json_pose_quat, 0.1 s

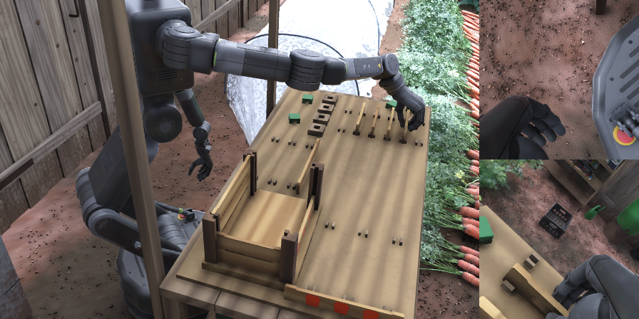R 685 -405 901, 0 0 -100, 81 -59 0, 6, tips 15 37 124, 21 57 126, 4 58 126, -13 58 122, -28 60 109. L 171 250 411, -65 5 -76, -76 8 65, 42, tips 15 -18 125, 21 -75 125, 4 -75 125, -12 -76 122, -27 -78 109. Base. Camera -329 -1367 1672, 33 75 -57, 91 -41 -1
{"right": {"position": [0.685, -0.405, 0.901], "rotation": [0.001, 0.890, 0.455, 0.001], "gripper": 0.006, "thumb": [0.015, 0.037, 0.124], "index": [0.021, 0.057, 0.126], "middle": [0.004, 0.058, 0.126], "ring": [-0.013, 0.058, 0.122], "little": [-0.028, 0.060, 0.109]}, "left": {"position": [0.171, 0.250, 0.411], "rotation": [0.237, 0.631, -0.695, -0.253], "gripper": 0.042, "thumb": [0.015, -0.018, 0.125], "index": [0.021, -0.075, 0.125], "middle": [0.004, -0.075, 0.125], "ring": [-0.012, -0.076, 0.122], "little": [-0.027, -0.078, 0.109]}, "base": [0.000, 0.000, 0.000]}

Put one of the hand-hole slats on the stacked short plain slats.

{"right": {"gripper": 0.000, "thumb": [0.015, 0.042, 0.124], "index": [0.021, 0.051, 0.126], "middle": [0.004, 0.052, 0.126], "ring": [-0.013, 0.053, 0.122], "little": [-0.028, 0.056, 0.109]}, "left": {"thumb": [0.015, -0.018, 0.124], "little": [-0.027, -0.077, 0.109]}}
